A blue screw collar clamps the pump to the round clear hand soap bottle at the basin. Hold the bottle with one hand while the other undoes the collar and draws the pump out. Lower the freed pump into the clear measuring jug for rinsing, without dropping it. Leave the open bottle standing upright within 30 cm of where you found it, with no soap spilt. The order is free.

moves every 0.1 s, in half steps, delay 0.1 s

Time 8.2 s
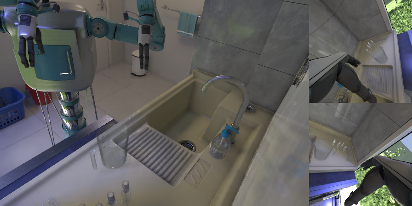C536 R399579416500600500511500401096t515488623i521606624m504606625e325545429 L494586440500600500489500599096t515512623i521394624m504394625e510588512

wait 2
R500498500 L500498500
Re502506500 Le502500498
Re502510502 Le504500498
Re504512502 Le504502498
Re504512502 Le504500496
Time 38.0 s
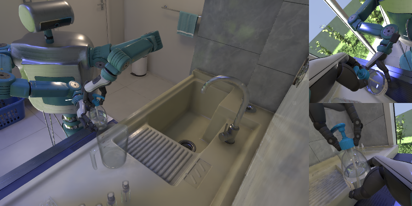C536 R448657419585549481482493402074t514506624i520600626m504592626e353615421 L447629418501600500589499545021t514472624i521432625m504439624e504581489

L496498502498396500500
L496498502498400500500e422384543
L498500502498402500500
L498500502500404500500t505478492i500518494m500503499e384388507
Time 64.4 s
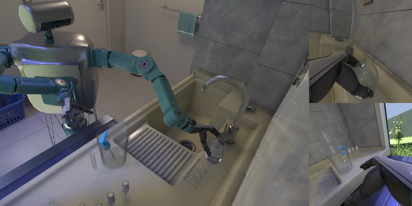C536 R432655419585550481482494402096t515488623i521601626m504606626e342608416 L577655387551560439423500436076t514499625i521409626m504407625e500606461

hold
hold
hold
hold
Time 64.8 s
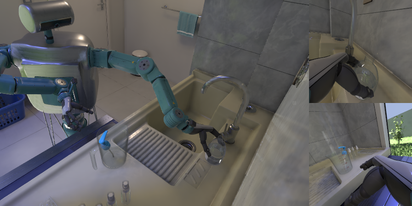C536 R432655419585550481482494402096t515488623i521601626m504606626e342608416 L577656387551560439423500436076t515499625i521409626m504407625e500606461

hold
hold
hold
hold
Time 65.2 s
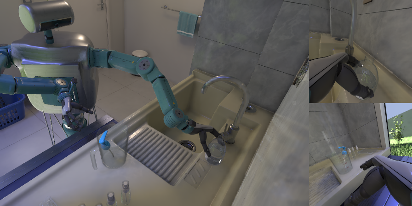C536 R432655419585550481482494402096t515488623i521601626m504606626e342608416 L577656387551560439423500436076t515499625i521409626m504407625e500606461

hold
hold
hold
hold
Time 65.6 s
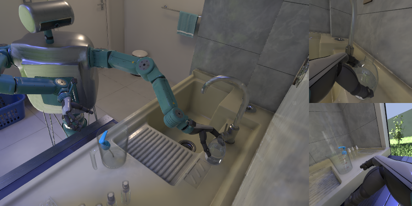C536 R432655419585550481482494402096t515488623i521601626m504606626e342608416 L577656387551560439423500436076t515499625i521409626m504407625e500606461

hold
hold
hold
hold
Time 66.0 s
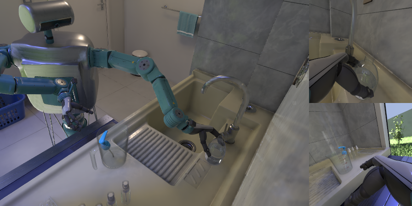C536 R432655419585550481482494402096t515488623i521602626m504606626e342608416 L577656387551560439423500436076t515499625i521409626m504407625e500606461

hold
hold
hold
hold
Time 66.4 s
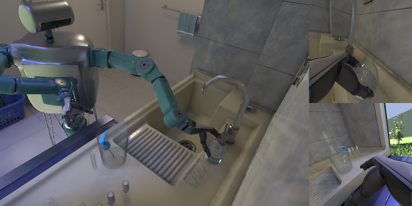C536 R432655419585550481482494402096t515488623i521602626m504606626e342608416 L577656387551560439423500436076t515499625i521409626m504407625e500606461

hold
hold
hold
Ri500504499
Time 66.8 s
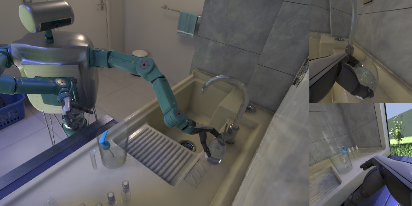C536 R432655419585550481482494402096t515488623i521602625m504606626e342608416 L577656387551560439423500436076t515499625i521409626m504407625e500606461

hold
hold
L500500502
L500502500t504468497i499521499m500511499
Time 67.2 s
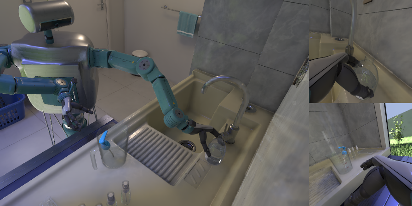C536 R432655419585550481482494402096t515488623i521605624m504606626e342608416 L577656387551560439423500436076t515499625i521409626m504407625e500606461

L500502500t501489500i499507500m500504500
Lt499500500i500499500m500499500
Lt499501500m500498500
Lt500501500i500498500m500498500
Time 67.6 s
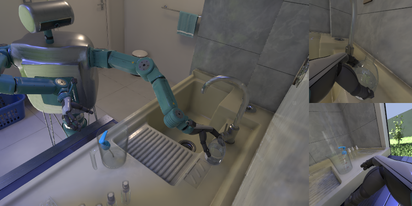C536 R432655419585550481482494402096t515488623i521606624m504606626e342608416 L577656387551560439423500436079t515501624i521408625m503406625e500606461

Lt500501500i500498500m500498500
Lt500505500i500493500m500494500
Lt501510499i500488499m501489500
hold
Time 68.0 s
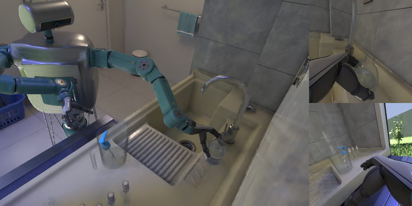C536 R432655419585550481482494402096t515488623i521606624m504606626e342608416 L577656387551560439423500436085t514504624i521404626m503403625e500606461

hold
hold
hold
hold
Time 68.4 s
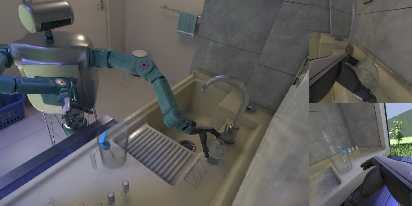C536 R432655419585550481482494402096t515488623i521606624m504606626e342608416 L577656387551560439423500436096t515512623i522394624m504394625e500606461

hold
L498500502
L492492510
L484482520
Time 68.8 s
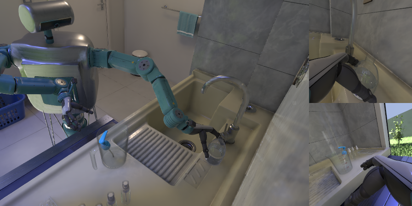C536 R432655419585550481482494402096t515488623i521606624m504606626e342608416 L577656387551560439423500436096t515512623i522394624m504394625e500606461

L474466534
L464454546
L455446556
L451444558
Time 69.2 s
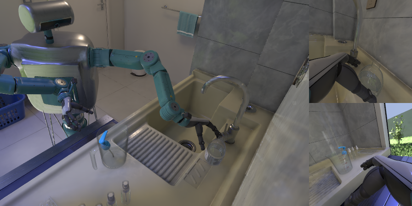C536 R432655419585550481482494402096t515488623i521606624m504606626e342608416 L571650394551560439423500436096t515512623i522394624m504394625e505600472

L457452550
L470466536
L484482518
hold
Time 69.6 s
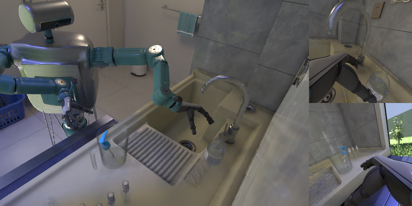C536 R432655419585550481482494402096t515488623i521606624m504606626e341608416 L563640404551560438423500436096t515512623i522394624m504394625e509600487

hold
hold
hold
L500500502
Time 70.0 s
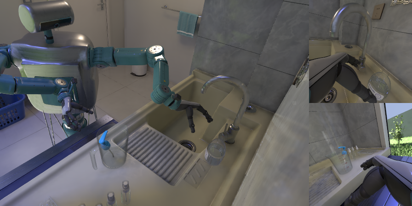C536 R432655419585550481482494402096t515488623i521606624m504606626e342608416 L562639405551560439423500436096t515512623i522394624m504394625e510601488

hold
hold
hold
hold
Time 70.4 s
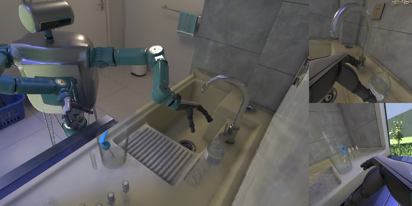C536 R432655419585550481482494402096t515488623i521606624m504606626e342608416 L562639405551560439423500436096t515512623i522394624m504394625e510601489

hold
hold
hold
hold
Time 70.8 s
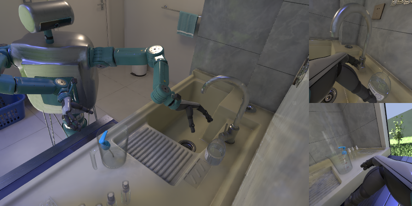C536 R432655419585550481482494402096t515488623i521606624m504606626e342608416 L562639405551560439423500436096t515512623i522394624m504394625e510601489

hold
hold
hold
hold
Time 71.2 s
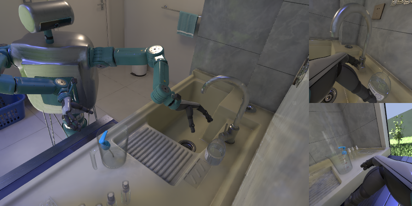C536 R432655419585550481482494402096t515488623i521606624m504606626e342608416 L562639405551560439423500436096t515512623i522394624m504394625e510601489

hold
hold
hold
hold
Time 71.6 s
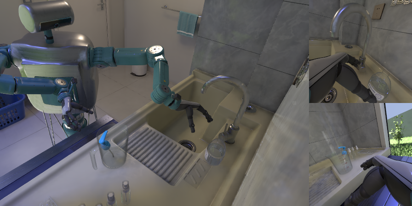C536 R432655419585550481482494402096t515488623i521606624m504606626e342608416 L562639405551560439423500436096t515512623i522394624m504394625e510601489

hold
hold
hold
hold
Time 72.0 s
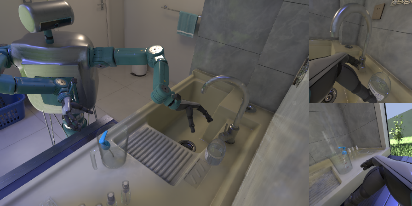C536 R432655419585550481482494402096t515488623i521606624m504606626e342608416 L562639405551560439423500436096t515512623i522394624m504394625e510601489

hold
hold
hold
hold
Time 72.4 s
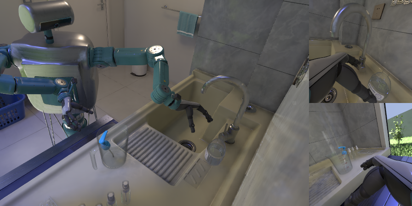C536 R432655419585550481482494402096t515488623i521606624m504606626e342608416 L562639405551560439423500436096t515512623i522394624m504394625e510601489

hold
hold
hold
hold
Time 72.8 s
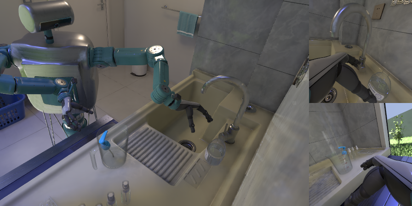C536 R432655419585550481482494402096t515488623i521606624m504606626e342608416 L562639405551560439423500436096t515512623i522394624m504394625e510601489

hold
hold
hold
hold
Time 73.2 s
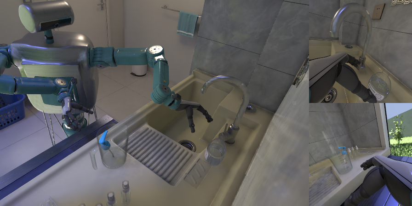C536 R432655419585550481482494402096t515488623i521606624m504606626e342608416 L562639405551560439423500436096t515512623i522394624m504394625e510601489

hold
hold
hold
hold
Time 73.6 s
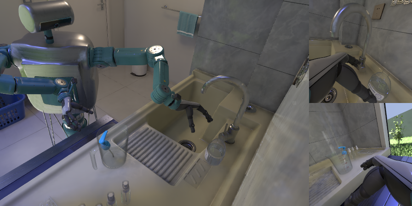C536 R432655419585550481482494402096t515488623i521606624m504606626e342608416 L562639405551560439423500436096t515512623i522394624m504394625e510601489

hold
hold
hold
hold
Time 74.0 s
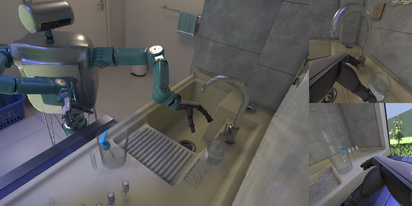C536 R432655419585550481482494402096t515488623i521606624m504606626e342608416 L562639405551560439423500436096t515512623i522394624m504394625e510601489

done
